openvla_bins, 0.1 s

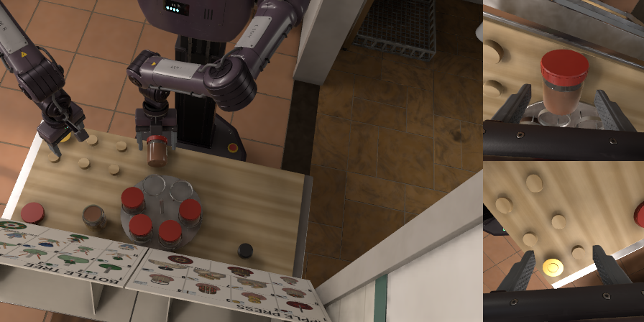R -459 -53 1292, -13 43 90, -58 70 -42, 75. L -244 -46 1410, -9 71 70, 99 -2 15, 83. Base. Camera 2227, 13 -42 -90

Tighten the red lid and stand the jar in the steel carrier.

128 128 128 128 128 128 174 127 133 133 128 128 128 192 128 128 128
